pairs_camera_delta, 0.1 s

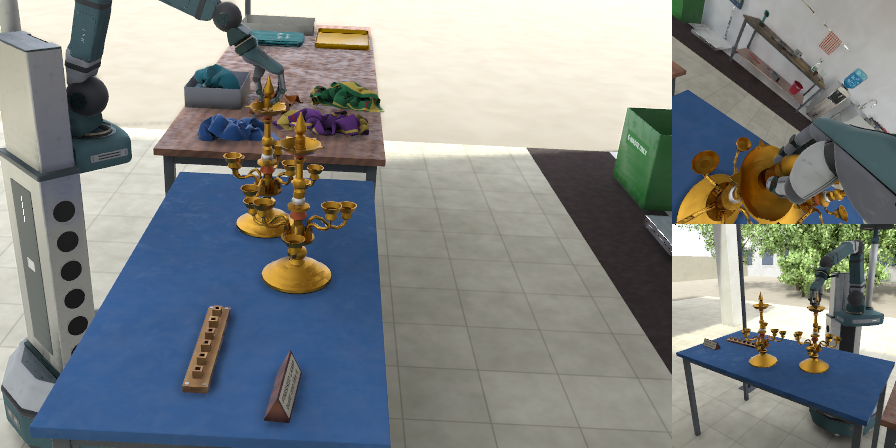R -182 -342 2016, -7 90 44, 98 14 -14, 16, tips 15 29 124, 21 60 125, 4 61 125. Base. Camera 931, 4 -91 -42

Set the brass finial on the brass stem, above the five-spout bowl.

position x=+0 y=+0 z=+0 grip=-15 thumb thumb_x=+1 thumb_y=+16 thumb_z=-5 index index_x=-1 index_y=-10 index_z=-3 middle middle_x=+1 middle_y=-4 middle_z=-2 | base forward=+0 left=+0 turn_left=+0.0
